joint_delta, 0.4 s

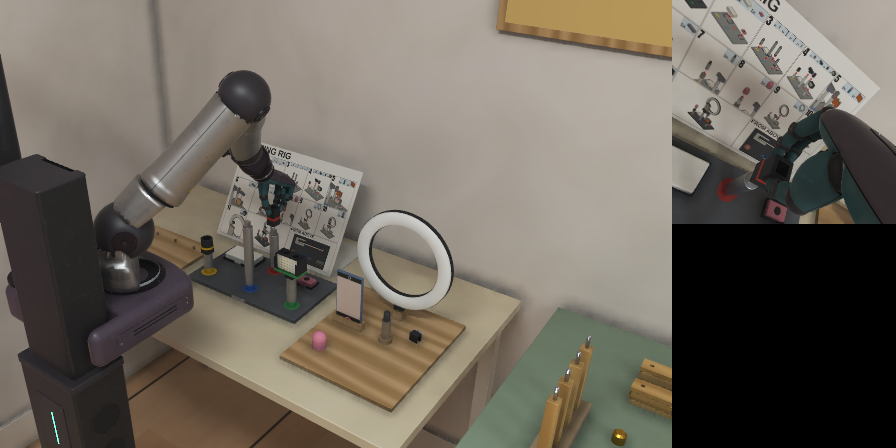R joints 39 44 57 111 82 -33 -97, 569 52 947, 1 2 -100, 100 -2 1, 19, tips 16 28 124, 24 61 126, 7 62 126, -10 43 56, -22 42 51. Torso joints 704. Base. Camera -679 -1016 1781, 72 50 -47, 58 -81 2

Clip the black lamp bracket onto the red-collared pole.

R494504496500493498500485t504531488i497484494m499486494r500500500l501499501 B500500500
